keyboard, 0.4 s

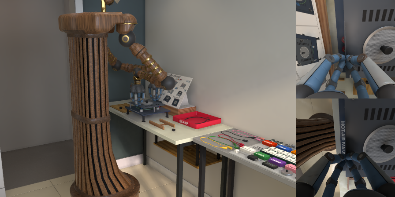R -92 656 2670, 0 100 0, 97 0 -23, 3, tips 0 -11 178, 12 1 178, 1 12 178, -10 0 179. L 67 656 2863, 0 100 0, -24 0 -97, 2, tips 0 11 178, 12 -1 178, 1 -11 179, -12 0 178. Base. Camera 789, 0 22 98, 100 0 0

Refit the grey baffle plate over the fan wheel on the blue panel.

R> a1 f3 w1 x3 thumb 0 1 -1 index 0 -1 -1 middle -1 1 0 L> f2 w1 x2 thumb 0 0 1 index 0 1 1 middle 0 0 -1
